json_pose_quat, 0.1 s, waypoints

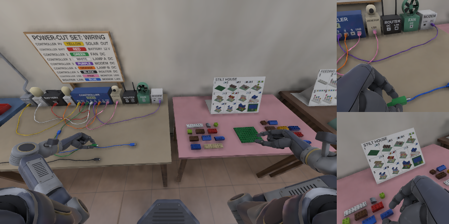R 359 -381 260, 45 56 -69, 78 -62 0, 9, tips 15 29 124, 15 64 126, 6 43 74, -10 40 66, -21 39 59. L 421 430 89, 4 -57 -82, -100 -8 0, 2, tips 16 -34 124, 16 -57 125, 6 -45 63, -10 -42 56, -22 -42 51. Base. Head 0 46. Camera 112 0 671, 70 0 -72, 0 -100 0
{"right": {"position": [0.359, -0.381, 0.260], "rotation": [0.170, -0.829, -0.399, -0.353], "gripper": 0.009, "thumb": [0.015, 0.029, 0.124], "index": [0.015, 0.064, 0.126], "middle": [0.006, 0.043, 0.074], "ring": [-0.010, 0.040, 0.066], "little": [-0.021, 0.039, 0.059]}, "left": {"position": [0.421, 0.430, 0.089], "rotation": [0.206, 0.699, -0.648, 0.220], "gripper": 0.002, "thumb": [0.016, -0.034, 0.124], "index": [0.016, -0.057, 0.125], "middle": [0.006, -0.045, 0.063], "ring": [-0.010, -0.042, 0.056], "little": [-0.022, -0.042, 0.051]}, "base": [0.000, 0.000, 0.000], "head": [-0.001, 0.799]}

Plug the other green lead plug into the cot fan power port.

{"right": {"position": [0.359, -0.382, 0.259], "rotation": [0.167, -0.831, -0.397, -0.353], "thumb": [0.016, 0.029, 0.124]}, "left": {"position": [0.421, 0.429, 0.089], "rotation": [0.207, 0.698, -0.650, 0.220], "gripper": 0.000, "thumb": [0.016, -0.043, 0.121], "index": [0.018, -0.048, 0.122], "middle": [0.006, -0.044, 0.064], "little": [-0.021, -0.041, 0.051]}, "base": [0.006, 0.001, -0.059], "head": [0.007, 0.794]}
